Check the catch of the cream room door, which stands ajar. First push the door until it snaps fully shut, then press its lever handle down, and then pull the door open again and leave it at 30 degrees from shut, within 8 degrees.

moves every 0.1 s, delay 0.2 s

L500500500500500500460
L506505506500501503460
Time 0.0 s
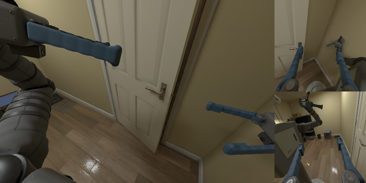C537 R556560291403508525525502597124e610629238 L487516308588536531537487408124e399558330

L515513514501502507460
L525522524502503512500
L532529532503504515460
L535534536503505517460
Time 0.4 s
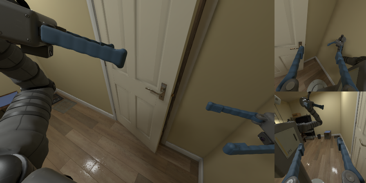C537 R556560291403508525525502597124e610629238 L490519311587540529537489408108e400558331

L536537538504505518468e516499508
L535538539504505517500
L535539539504506517500
L534539539504506516500
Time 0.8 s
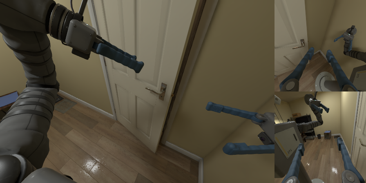C537 R556560291404508525525502597124e610629238 L502530323578556526532499405047e403557333

L534540539505506515500
L534540539505506514500
L533540539505506514500
L532539540505506513500
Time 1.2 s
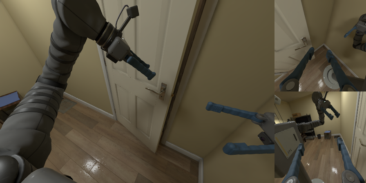C537 R556560291404508525525502597124e610629238 L514544337568570523524509403047e410556336

L532539540506506513500e529501509
L531539541506506512500
L532539541506507511500
L531539541506507510500
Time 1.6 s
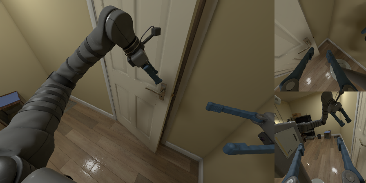C537 R556560291404508525525502597124e610629238 L524556349559578522515516403047e419556339

L531539542505508510500
L530537540505508509500
L527533537505507507500
L522527530505506505500
